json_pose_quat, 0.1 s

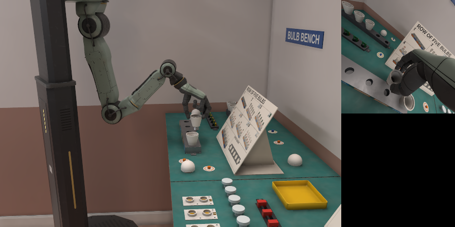R 450 -266 137, 1 -1 -100, 87 -49 1, 48, tips 19 22 148, 31 90 150, 8 90 150, -14 52 67. Base. Camera -460 -1529 593, 50 82 -28, 85 -53 -2
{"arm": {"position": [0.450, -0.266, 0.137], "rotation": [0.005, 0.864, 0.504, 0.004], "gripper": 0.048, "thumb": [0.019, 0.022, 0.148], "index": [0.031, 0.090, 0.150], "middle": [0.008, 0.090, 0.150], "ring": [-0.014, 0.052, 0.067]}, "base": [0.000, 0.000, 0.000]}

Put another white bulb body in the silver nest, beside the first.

{"arm": {"position": [0.421, -0.270, 0.127], "rotation": [0.001, 0.864, 0.504, -0.001], "gripper": 0.034, "thumb": [0.020, 0.035, 0.147], "index": [0.031, 0.084, 0.149], "middle": [0.008, 0.084, 0.148]}}
